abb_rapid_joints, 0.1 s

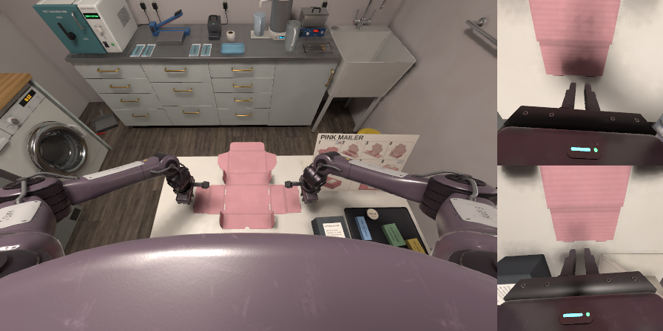R joints 47 45 -87 83 -58 -29 26, 403 -254 61, 0 -8 -100, 100 7 -1, 16. L joints 45 47 -86 84 -58 -29 26, 398 267 62, 0 8 -100, -100 5 1, 16. Torso joints 945. Base. Head 0 60. Camera 123 0 839, 50 0 -87, 0 -100 0
T_ROB_R: MoveAbsJ [46.9,44.8,-87.4,82.8,-58.5,-29.3,26.3], vmax, fine, tool0;
T_ROB_R: g_MoveTo 15.9;
T_ROB_L: MoveAbsJ [45.5,47.0,-86.0,83.8,-58.2,-29.4,26.3], vmax, fine, tool0;
T_ROB_L: g_MoveTo 15.9;
Set_torso [945.3];
Set_base [0.0,0.0,0.0];
Set_head [0.1,60.0];

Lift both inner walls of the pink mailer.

T_ROB_R: MoveAbsJ [46.3,42.6,-88.3,76.0,-55.6,-27.8,21.7], vmax, fine, tool0;
T_ROB_L: MoveAbsJ [44.9,44.9,-87.0,77.3,-55.0,-28.4,21.6], vmax, fine, tool0;
Set_base [0.0,-0.1,0.0];
